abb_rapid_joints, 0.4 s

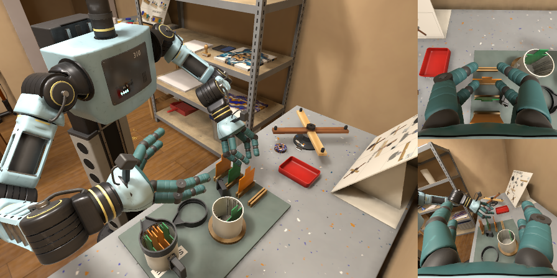R joints 9 51 18 101 -50 78 -133, 466 -279 335, 31 95 -7, 91 -32 -28, 112, tips 19 -66 131, 19 66 131, -19 66 131, -19 -66 131. L joints 49 21 -61 112 21 -84 140, 524 -13 155, 66 -23 -71, -33 -94 0, 30, tips 19 23 131, 19 -23 131, -19 -23 131, -19 23 131. Torso joints 690. Base. Camera 683 -577 663, -36 71 -60, 90 44 -2
T_ROB_R: MoveAbsJ [8.6,50.7,17.7,101.5,-49.9,78.1,-132.7], vmax, fine, tool0;
T_ROB_R: g_MoveTo 111.7;
T_ROB_R: Set_thumb [18.6,-65.9,131.1];
T_ROB_R: Set_index [18.6,65.7,131.2];
T_ROB_R: Set_middle [-18.6,65.7,131.2];
T_ROB_R: Set_ring [-18.6,-65.8,131.2];
T_ROB_L: MoveAbsJ [48.6,21.0,-61.4,112.5,21.0,-84.1,140.1], vmax, fine, tool0;
T_ROB_L: g_MoveTo 30.1;
T_ROB_L: Set_thumb [18.6,23.3,131.1];
T_ROB_L: Set_index [18.6,-23.0,130.8];
T_ROB_L: Set_middle [-18.6,-22.6,131.1];
T_ROB_L: Set_ring [-18.6,22.9,130.8];
Set_torso [690.0];
Set_base [0.0,0.0,0.0];

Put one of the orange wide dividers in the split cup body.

T_ROB_R: Set_thumb [18.6,-65.8,131.2];
T_ROB_R: Set_ring [-18.6,-65.7,131.2];
T_ROB_L: MoveAbsJ [47.6,20.0,-62.6,107.5,18.7,-79.1,139.5], vmax, fine, tool0;
T_ROB_L: g_MoveTo 30.4;
T_ROB_L: Set_thumb [18.6,22.9,131.1];
T_ROB_L: Set_ring [-18.6,23.0,130.6];
Set_base [0.1,0.2,0.0];
